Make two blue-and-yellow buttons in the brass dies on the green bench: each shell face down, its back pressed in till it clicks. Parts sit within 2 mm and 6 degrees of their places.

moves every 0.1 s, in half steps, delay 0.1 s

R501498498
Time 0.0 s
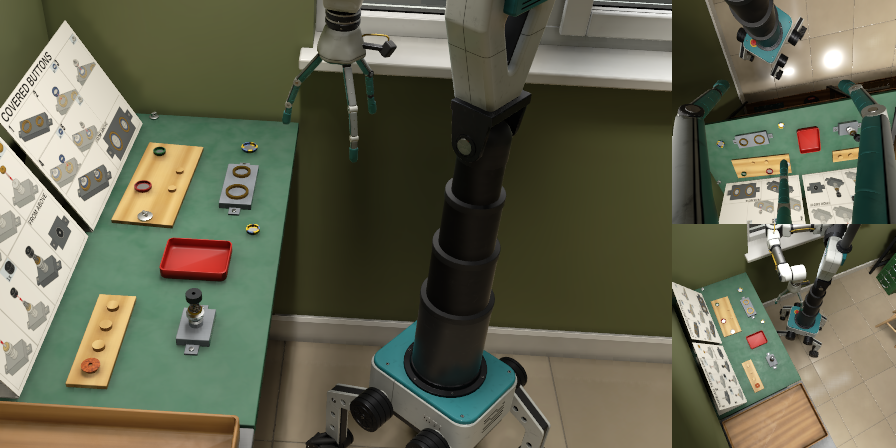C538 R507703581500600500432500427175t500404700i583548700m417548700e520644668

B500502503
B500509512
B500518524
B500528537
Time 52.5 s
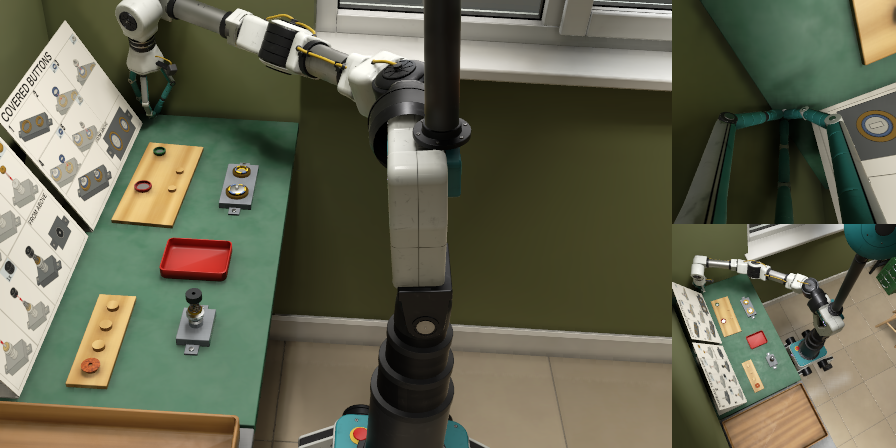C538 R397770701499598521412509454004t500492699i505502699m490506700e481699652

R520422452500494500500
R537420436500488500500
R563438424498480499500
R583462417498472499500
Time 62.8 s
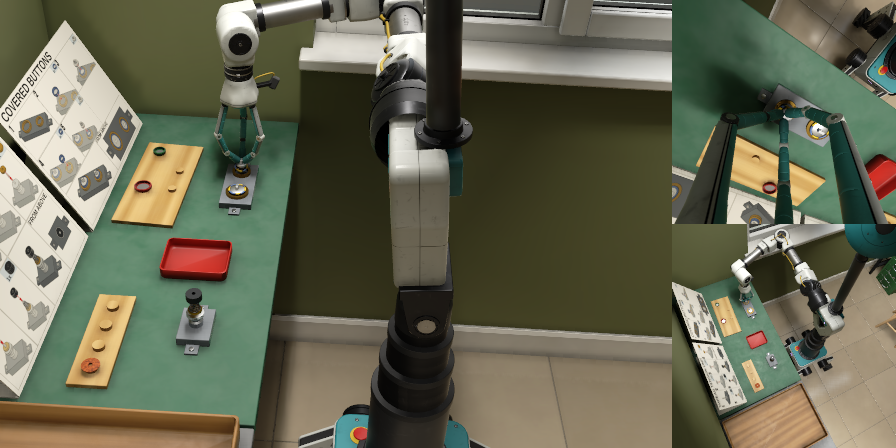C538 R456763642500600499497499400003t500493699i508504700m493504699e540678672

hold
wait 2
R502498494
R502502492
R502504492501500502500
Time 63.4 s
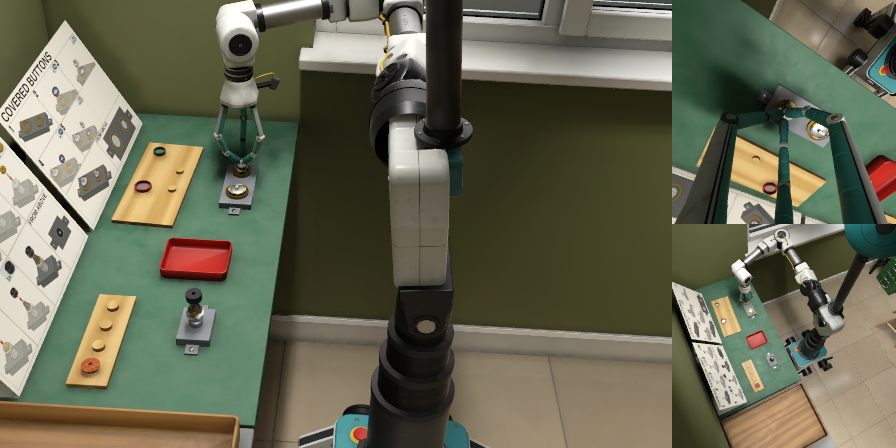C538 R456763642500600500497500400003t500493699i508504700m493504699e539678672

R502504494
R501504498
R500504500
R500504500i492497497m508498497
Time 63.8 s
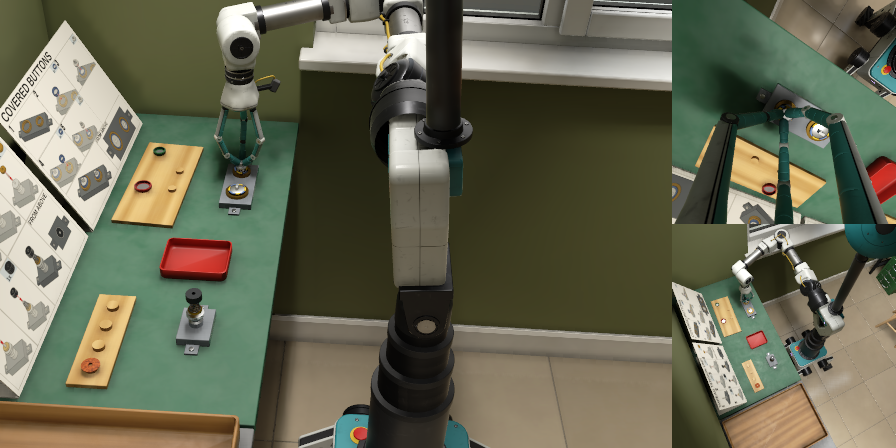C538 R456764642499600500496500400003t500493699i508504700m493504699e540678672

R500504500
R501504498
R501502498
R502502499
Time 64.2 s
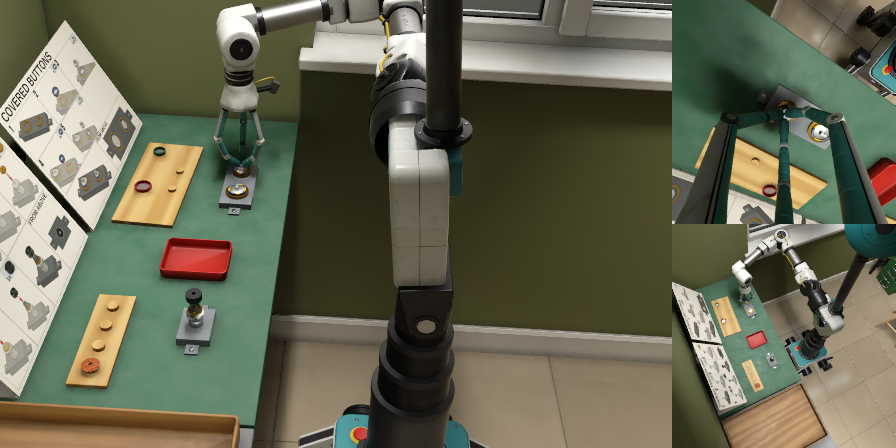C538 R456765642499600500497500400003t500493699i508504700m493504699e539678672

hold
hold
R501500496
hold
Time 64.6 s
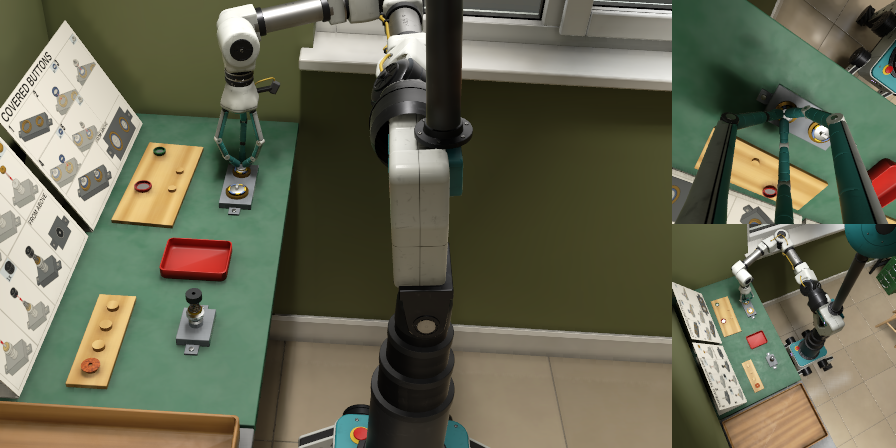C538 R456765643499600500497500400004t500492700i508504700m493504699e540678672

hold
hold
R503500497
R504500495
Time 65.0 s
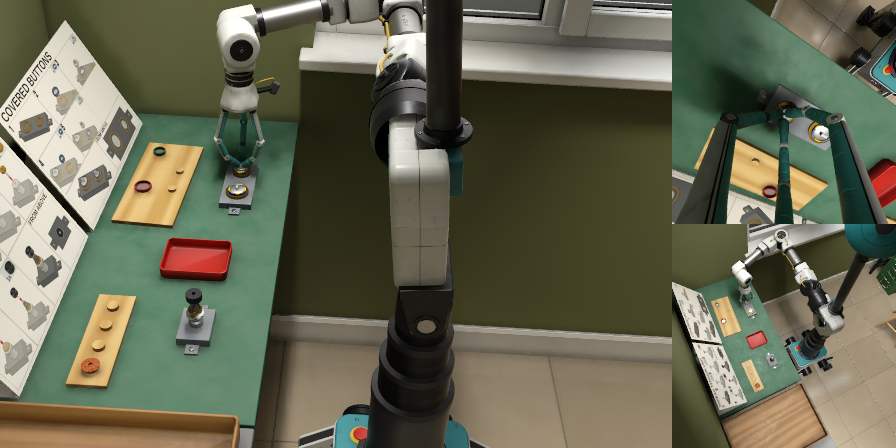C538 R456766643499600500496500400004t500492700i508504700m493504699e539679672

R504502495
hold
R503504497
R501502498t500503499
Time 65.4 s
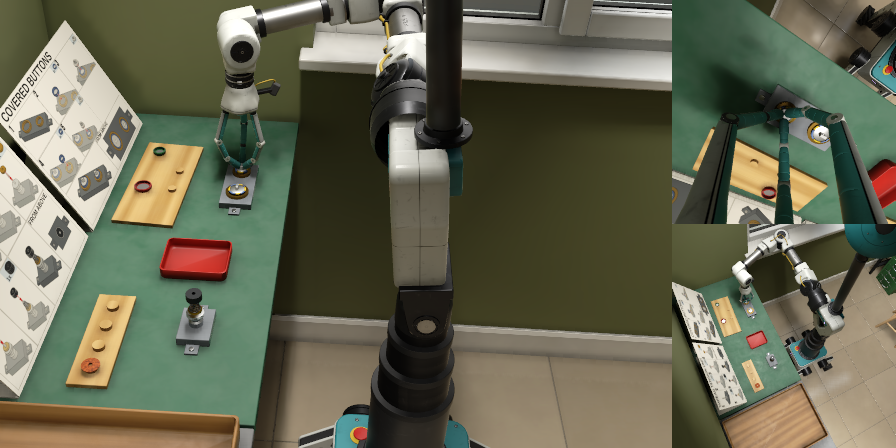C538 R456766642499600500497500400003t500493699i508504699m493504699e539679672

R501502498i492498497
R501502498
hold
hold
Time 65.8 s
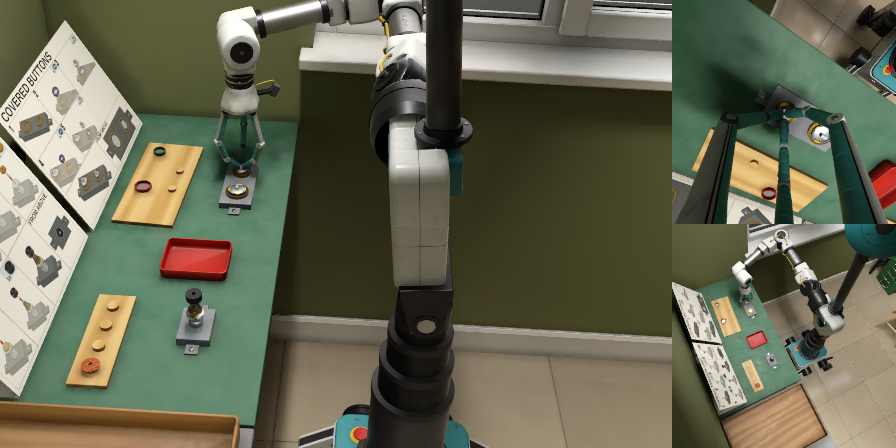C538 R456767642499600500497500400003t500493699i508504699m493504699e539679672

R501504498
R501510498
R502514499
R502518499
R502522501
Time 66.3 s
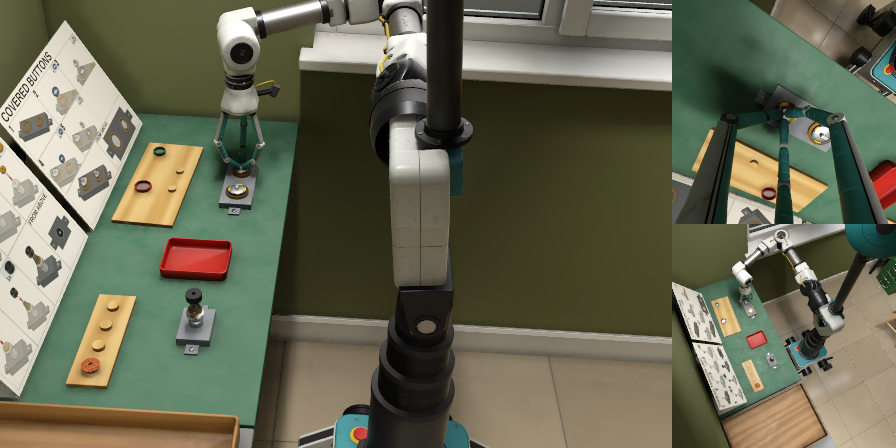C538 R456767642499600500497500400003t500493699i508503699m493504699e539679672

R502526501t500505498i493497498m506496498
hold
R501526498
hold
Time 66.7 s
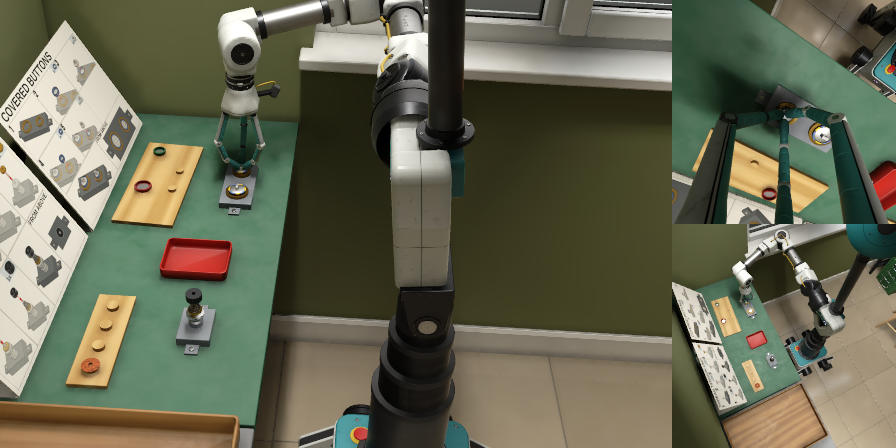C538 R456767642499600501496501400003t500494698i508504698m493504698e539679672

R502524499
R502518499
R502510499
R502500499
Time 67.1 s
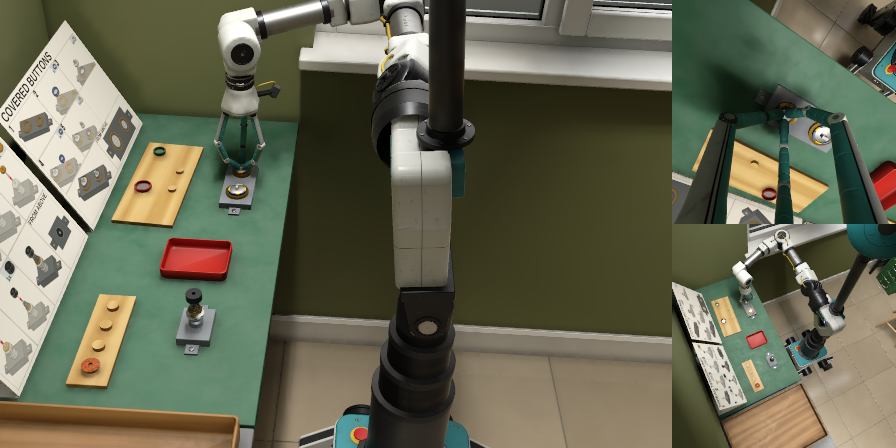C538 R456767642499600501496501400003t500493698i508504698m493504698e539679672

R502492499
R502488499
hold
hold
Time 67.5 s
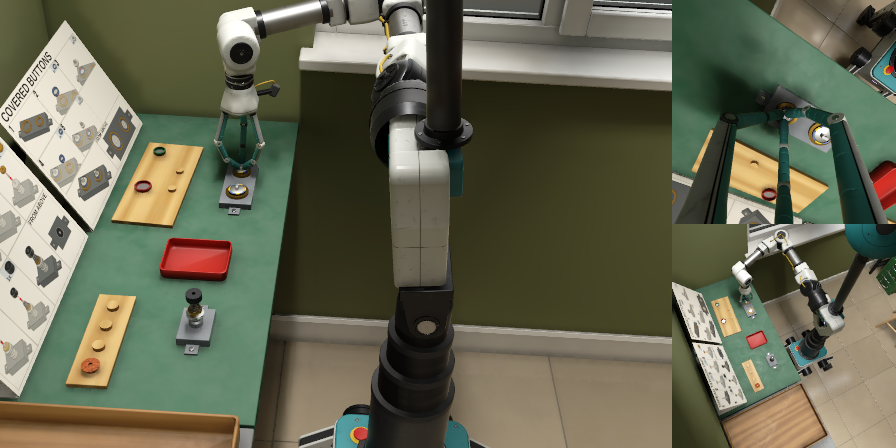C538 R456767643500600500497500400003t500493699i508504699m492504699e539679672

hold
hold
Rm508497498
hold
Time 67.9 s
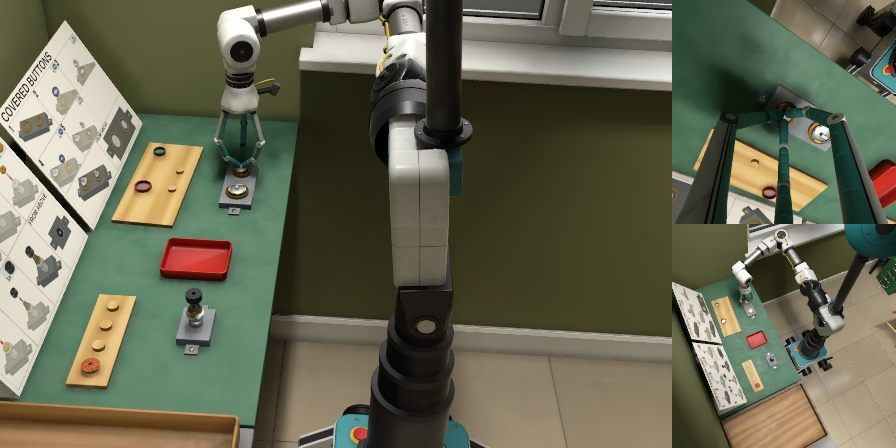C538 R456766642499600500497500400003t500493699i508504699m492504699e540678672

hold
hold
R501502496
R501506496
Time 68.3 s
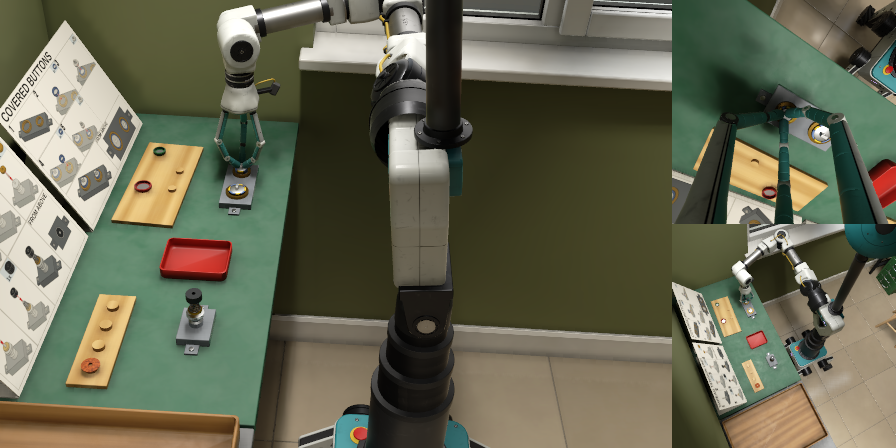C538 R456766642499600500497500400003t500494699i508504699m493504699e540678672

hold
R501506498t500503499i495497498m506498498
Rt500501499i498499499m502499499
Rt500499500i500501500m499500500
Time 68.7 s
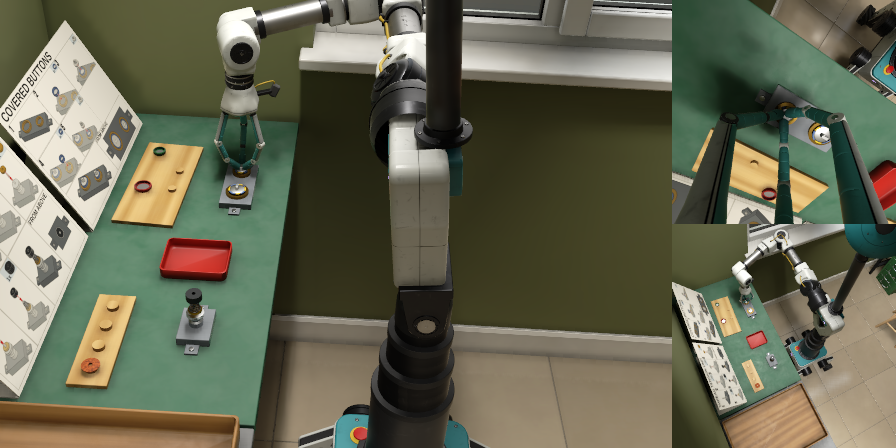C538 R456767642499600500496500400003t500493699i508503699m493504699e539679672

Rt500499500i501501500m498501500
Rt500498500i502502500
Rt500498500i502502500m497502500
Rt500496500i503503500m496503500
R502500499i503503501m496503501
Ri503503501m496503501
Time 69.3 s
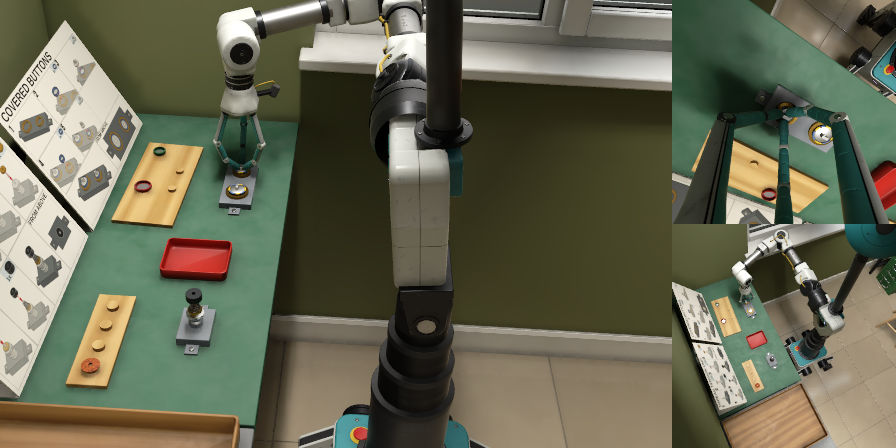C538 R456767642499600500497500400008t500491698i510505698m491505698e539679672

Ri504503501m496503502
Rm495502502
Rt500501500i505502502m495502502
hold
Rm494503502
Ri505502502m494503503
R501492498t500493501i512505503m487506503
R501478496t500486501i519509502m481510502
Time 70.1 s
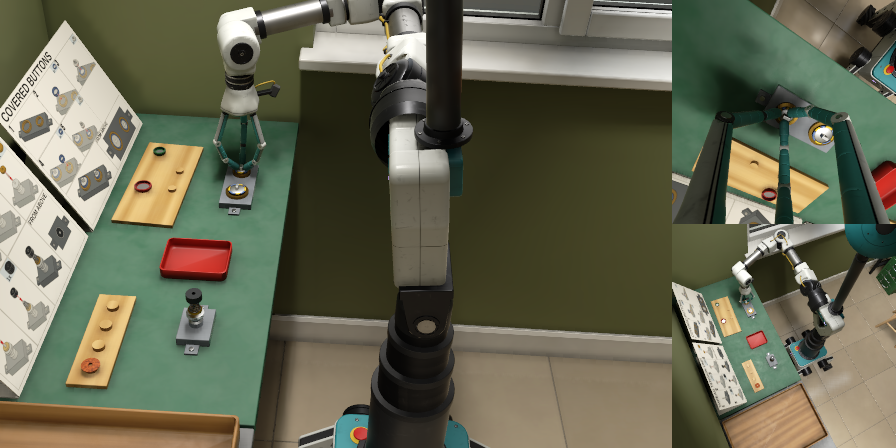C538 R456767642499600500497500400011t500489699i511507699m490506699e539679672

R501458496t500482501i524513501m475514501
R504436493t500483500i514509499m486509499
R508420488t500484500i508506499m492505499
R512418480i502502499m498501499
